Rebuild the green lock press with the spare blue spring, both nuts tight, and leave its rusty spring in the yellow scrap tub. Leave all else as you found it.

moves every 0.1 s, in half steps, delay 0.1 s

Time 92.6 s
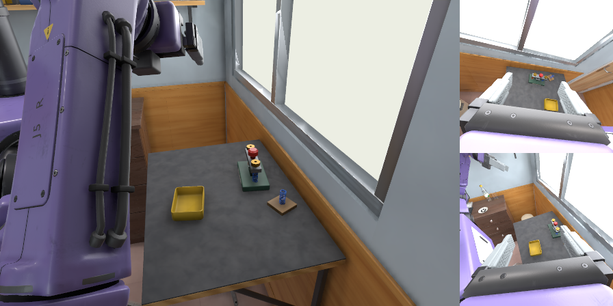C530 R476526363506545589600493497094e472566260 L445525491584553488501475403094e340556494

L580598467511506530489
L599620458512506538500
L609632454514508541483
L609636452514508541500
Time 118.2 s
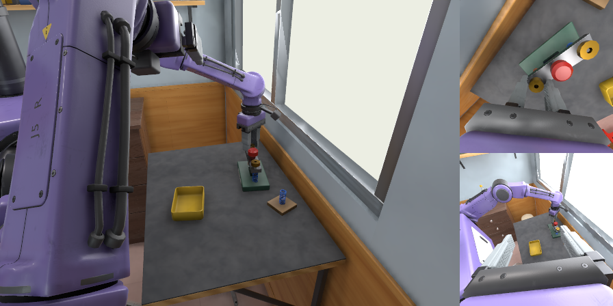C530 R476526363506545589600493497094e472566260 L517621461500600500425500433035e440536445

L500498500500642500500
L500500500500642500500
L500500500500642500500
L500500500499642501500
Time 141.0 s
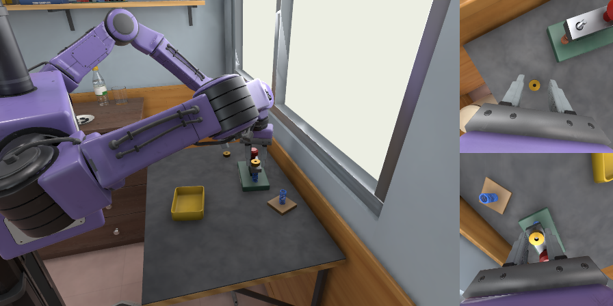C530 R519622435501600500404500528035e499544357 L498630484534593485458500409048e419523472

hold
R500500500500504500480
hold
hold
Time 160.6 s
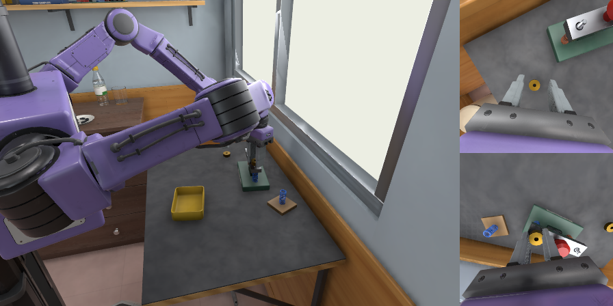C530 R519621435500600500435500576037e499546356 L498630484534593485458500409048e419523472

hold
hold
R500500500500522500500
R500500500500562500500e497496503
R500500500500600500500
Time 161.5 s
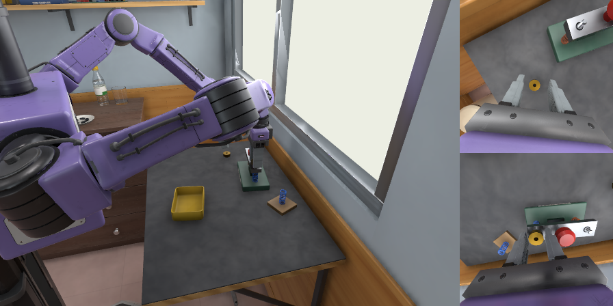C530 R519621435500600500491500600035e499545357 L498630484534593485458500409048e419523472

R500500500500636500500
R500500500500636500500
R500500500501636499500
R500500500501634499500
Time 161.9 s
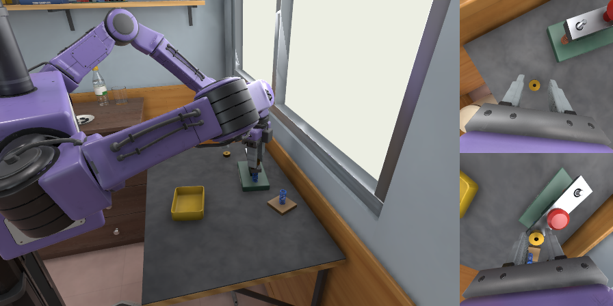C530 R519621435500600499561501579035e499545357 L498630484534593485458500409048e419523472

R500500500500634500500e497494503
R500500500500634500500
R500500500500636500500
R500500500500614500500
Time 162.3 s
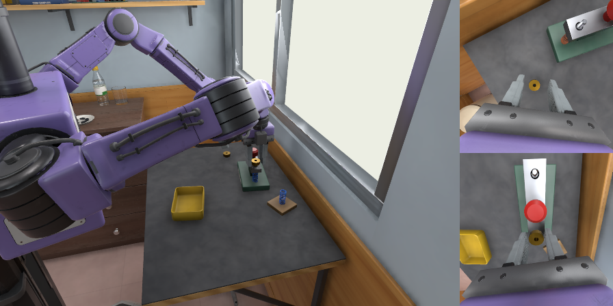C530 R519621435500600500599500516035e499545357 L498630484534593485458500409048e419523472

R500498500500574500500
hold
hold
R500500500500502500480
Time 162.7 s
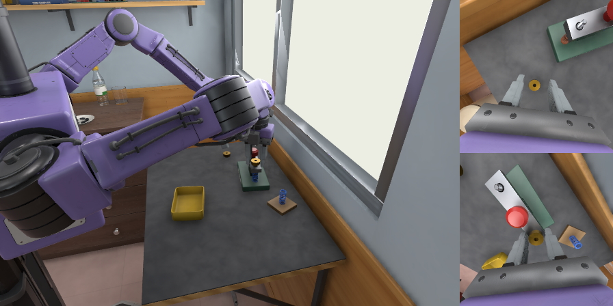C530 R519621435500600500594500467035e499545357 L498630484534593485458500409048e419523472

hold
hold
hold
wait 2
R500500500500454500500
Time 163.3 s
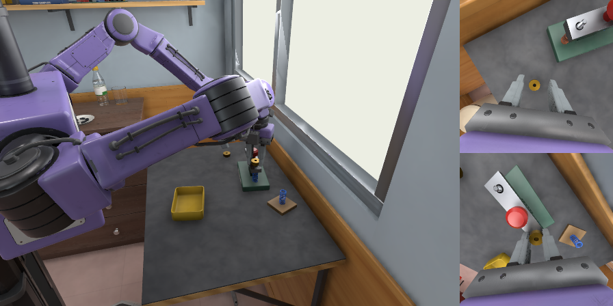C530 R519621435500600500594500466026e499545357 L497630484534593485458500409048e419523472

R500500500500410500500
R500500500500374500500
R500500500500360500500
R500500500500356500500
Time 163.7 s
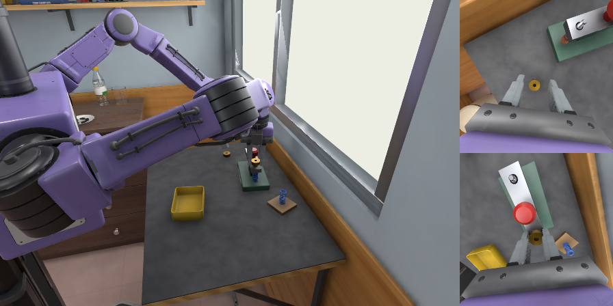C530 R519621435500600500599500511026e499545357 L498630484534593485458500409048e419523472

R500500500500356500500
R500500500500356500500
R500500500500356500500
R500500500500354500500
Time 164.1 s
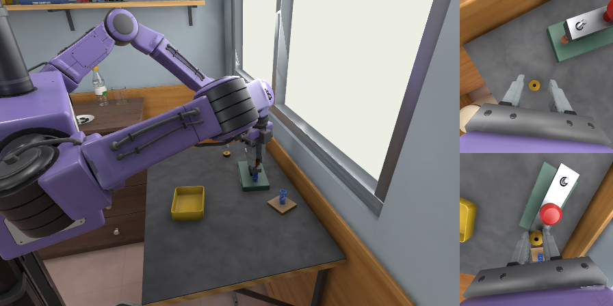C530 R519621435500600499561500579026e499545357 L498630484534593485458500409048e419523472

R500500500500354500500
R500496500501354501500
R500494500501362501500
R500494500500400500500
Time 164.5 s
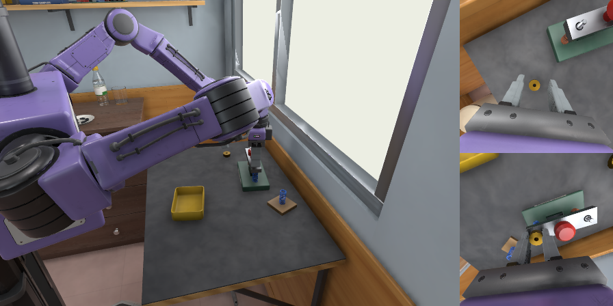C530 R519621435500600500495500600026e499545357 L498630484534593485458500409048e419523472

R500494500500444500500
R500494500500478500500
R500498500
hold
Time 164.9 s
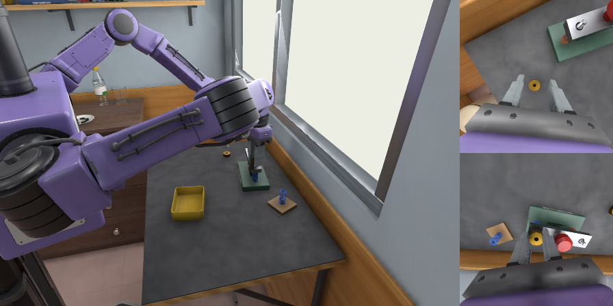C530 R519620435500600500453500588026e499545356 L498629484534593485458500409048e419523472

hold
R499484499
R500470497500504500500
R500468484500528500500
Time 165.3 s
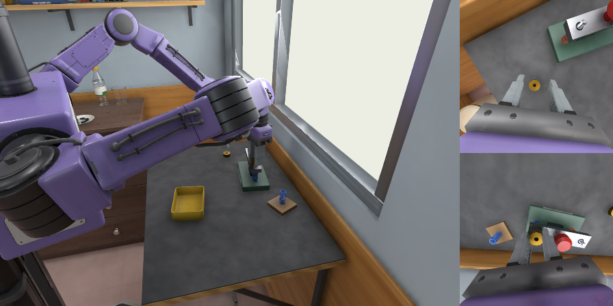C530 R519619435500600500453500588026e499545356 L498630484534593485458500409048e419523472

R499480469500558500500 L500496497
R499502448500594500500 L505486490
R498520435500620500500e522486440 L513470478
R499536426500636500500 L528456454
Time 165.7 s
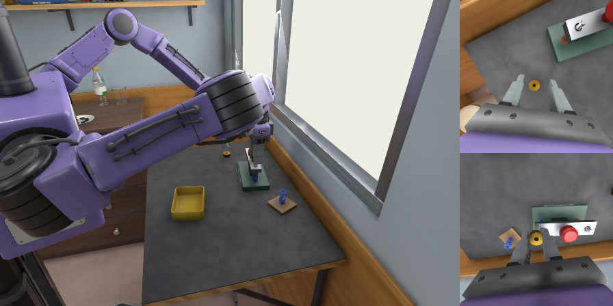C530 R519616430500600500484500599026e500542352 L498629484534593485459500409048e419523472

R499544423500644500500 L543448428
R499550421500646500500 L560444402
R499552421500648500500 L569444385
R498552422501648501500 L576442377e533482420
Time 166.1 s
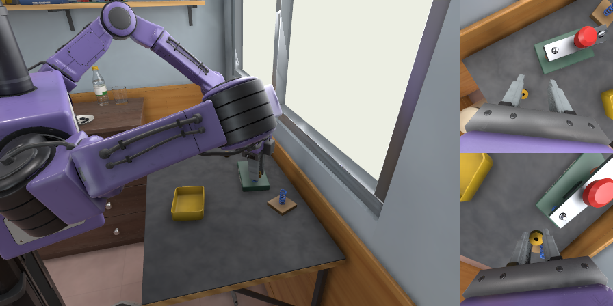C530 R519623418500600500559500581026e504541341 L505620472534593485458500409048e421518464

R498552422500648500500 L571446378500498500500
R496550423500646500500 L562452395
R498550425500642500500 L549464417
R497544433500628500500 L532476445
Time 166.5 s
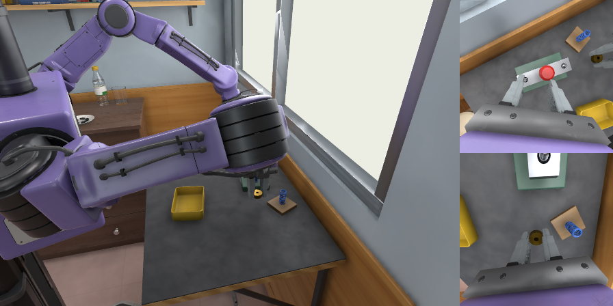C530 R518633404500600500600500503026e507545328 L516612452534593485459500409048e427516449

R499538445500610500500 L521486466
R500526460500578500500 L510492484
R499516474499550501500 L505496493
R499508487499526501500
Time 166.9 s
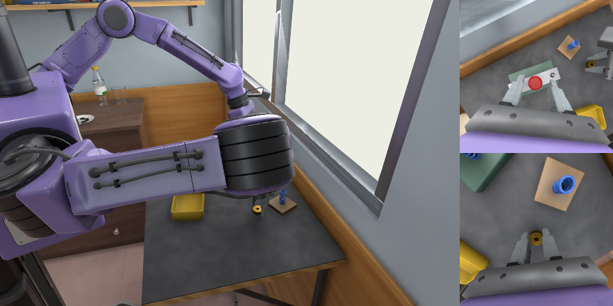C530 R518638397500600500590500457026e508547322 L519610448534593485459500409048e428516446

R499502496
hold
hold
hold
R500510500 L500512500
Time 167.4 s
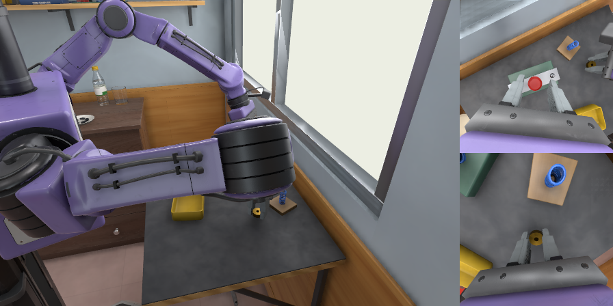C530 R518638396499600500586500450026e508547321 L519610448534593485459500409048e429516446

R500520500 L500526500
R500526500 L500542500
R500522500501500499500 L500552500
L500550500
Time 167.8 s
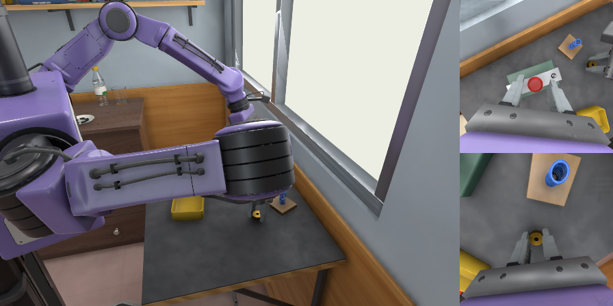C530 R518641396499600500586500450026e508548322 L519614448534593485459500409048e430518446

L499540501
L499526501
R500502500500500500512 L499518501
L500510500
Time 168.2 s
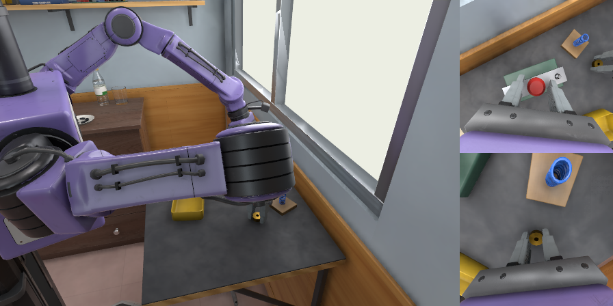C530 R518642396500600500586500450039e508549322 L519620448534593485459500409048e432521447

hold
hold
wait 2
R499496499 L500500500500500500474
R500482500
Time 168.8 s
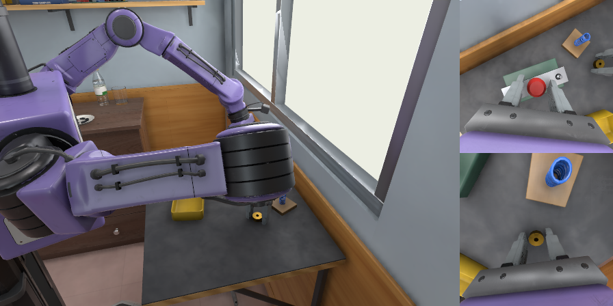C530 R518643396500600500586500450038e508549322 L519621448534593485459500409048e432522447

R500466500501500499500
R501458504510500494500
R502460506521500487500
R504464507529500485500
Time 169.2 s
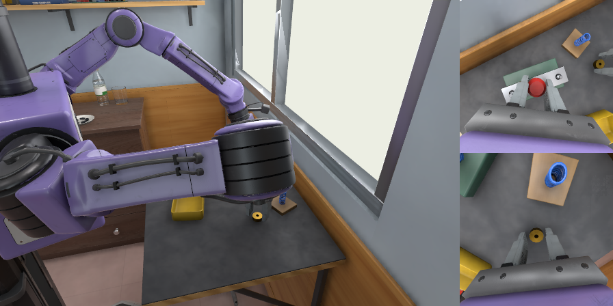C530 R518639396501600501586500450038e508547320 L519621448534593485459500409033e432522447

R505466509534500481500
R505466509535500482500
R502470509531500483500
R502474506523500487500
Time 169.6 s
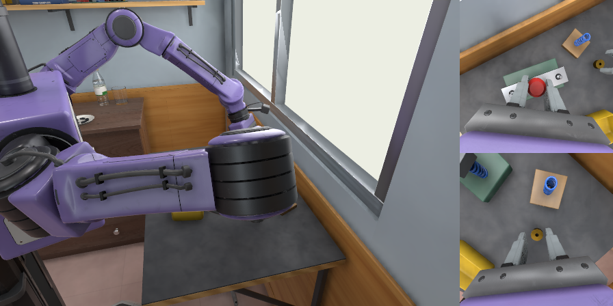C530 R519633397511598518586500450038e506546310 L519621448534593485459500409033e432522447

R501484504516500491500
hold
R501496501506500498500
hold
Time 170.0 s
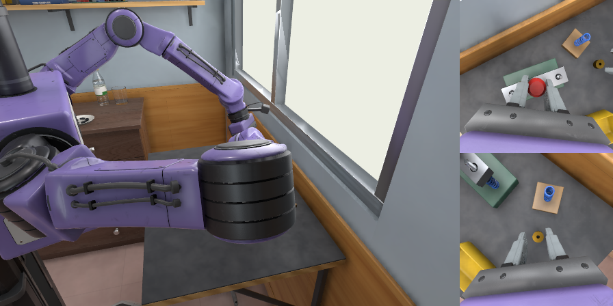C530 R519630398517594529586500450038e505547304 L519621448534593485459500409033e432522447

hold
hold
L500490500
L500480500
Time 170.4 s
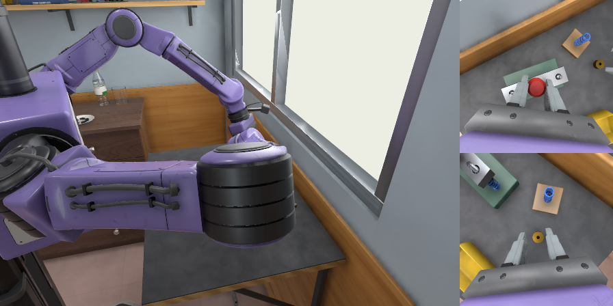C530 R520629398517594530586500450038e505547304 L519621448534593485459500409033e432522447

L500460500
R497498503 L494444502
R497494521 L472432517
R496486546 L447430536
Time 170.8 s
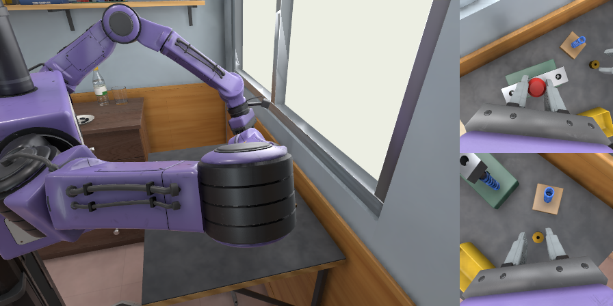C530 R520629399517594530586500450038e505547304 L518614448534593485459500409033e429517446

R495474588 L413438561
R492462624 L386448579
R492454651 L367456591e393438560
R491448665 L361462593
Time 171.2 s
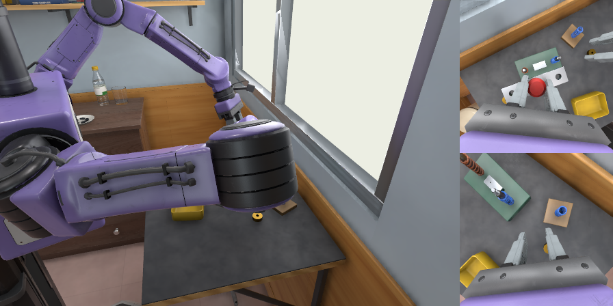C530 R519626412517594530586500450038e507545314 L506606457535593485460501409033e420509450

R488446671 L373468583
R488448671 L394474567
R490454661 L426482546
R491464647 L454488530
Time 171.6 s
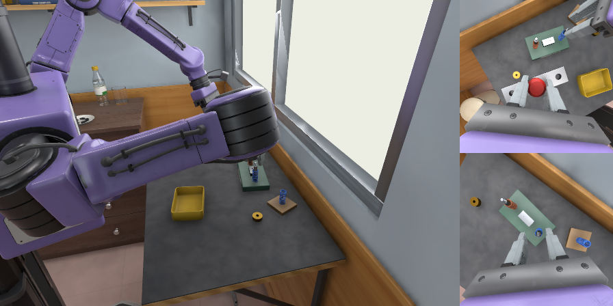C530 R518616442517594529586500450038e504544345 L485600472535593485459500409033e401501460

R494484626 L476494516
R495502603
R497514566
R499516535
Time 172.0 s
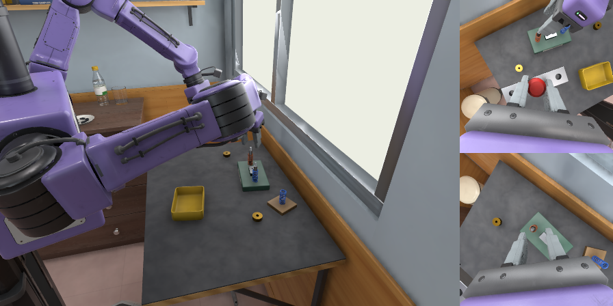C530 R517616460516594529586501450038e497548362 L482600474534593485459500409033e398500460

R501512513
R503508503
hold
R500502500 L500498500
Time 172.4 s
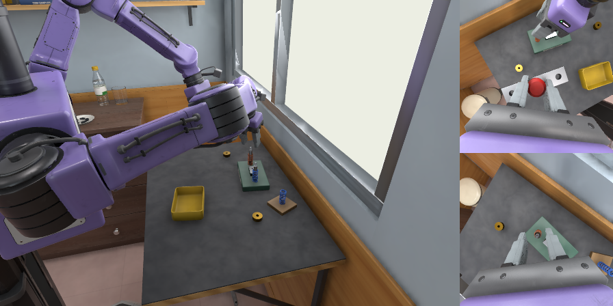C530 R517617462517594530586500450038e496550364 L482600474534593485459500409033e398500460

hold
hold
hold
R500514500
R500532500
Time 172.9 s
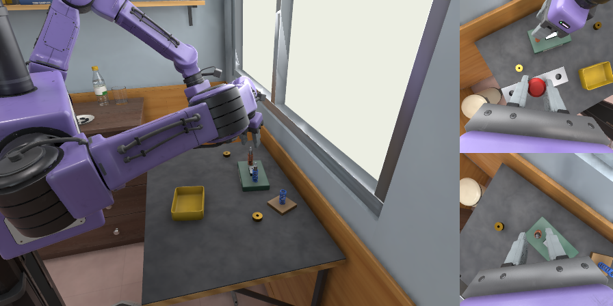C530 R517617462517594530586500450038e496550364 L482600474534593485459500409033e398500461

R499556499
R499568499
R499568499
R500556500
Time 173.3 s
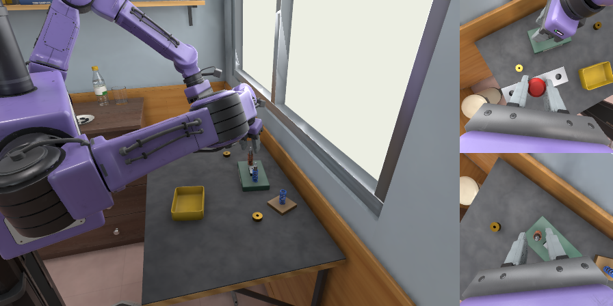C530 R517624462517594530586500450038e496554365 L482600474534593485459500409033e398500461

R500538500
R500524500
hold
R499506499
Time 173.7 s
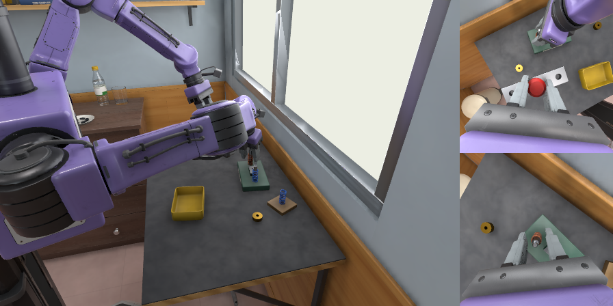C530 R517632462517594530586500450038e495558366 L482600474534593485459500409033e398500461

hold
R499500499500500500474
hold
hold
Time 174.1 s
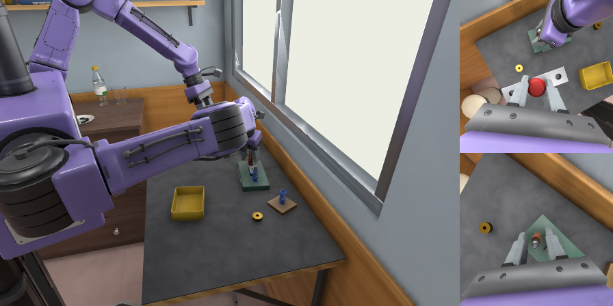C530 R517633462517594530586500450024e495558366 L482600474534593485459500409033e398500461

hold
hold
R500500500500500500493
R500500500500500500504
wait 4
R499486499
R499470499
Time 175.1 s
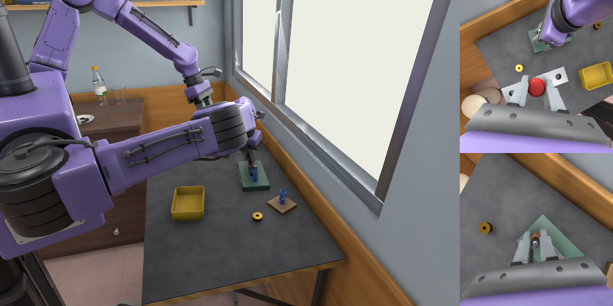C530 R517633462517594530586500450018e495558366 L482600474534593485459500409033e398500461

R500444500
R500424500
R500410500
R496404496
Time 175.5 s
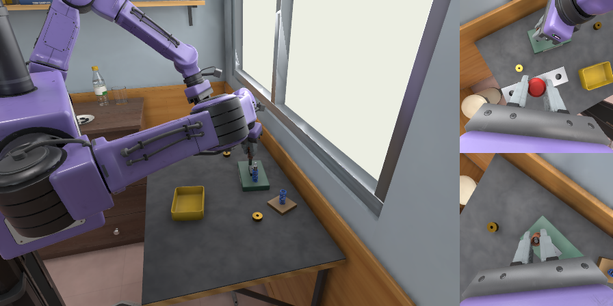C530 R517624462517594530586500450018e496555365 L482600474534593485459500409033e398500461

R473424473500498500500
R448450447500494500500
R422484417499492501500
R406508399499490501500
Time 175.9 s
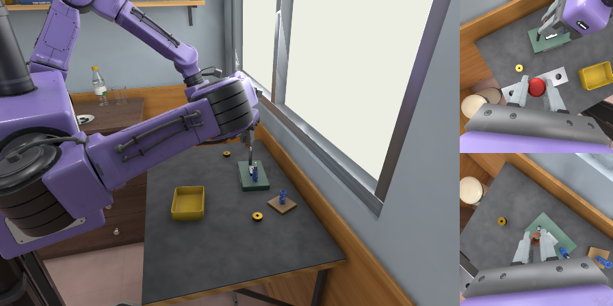C530 R513613458517594531587500451018e497546360 L482600474534593485459500409033e398500461

R394526386499488501500
R388534380499488501500
R384536378499486501500
R383538377499486501500e513478430
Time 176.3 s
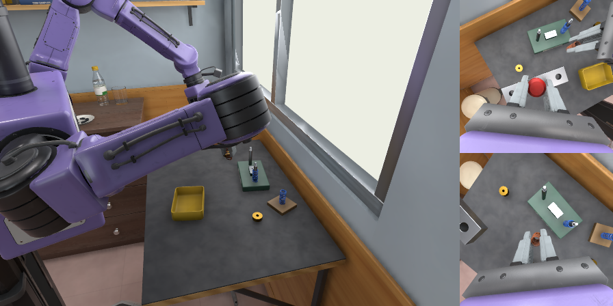C530 R494617438515594532590500457018e503540343 L482600474534593485459500409033e398500461

R383538377499486501500
R386538380499488501500
R398534393499490501500
R416528411499492501500
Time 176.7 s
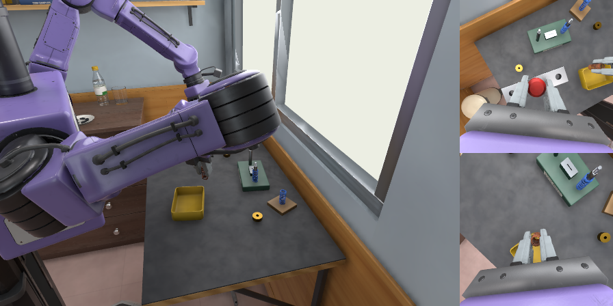C530 R478622422513594532593500463018e504537335 L482600474534593485459500409033e398500461

R442520437499494501500
R463514461
R480508480
hold
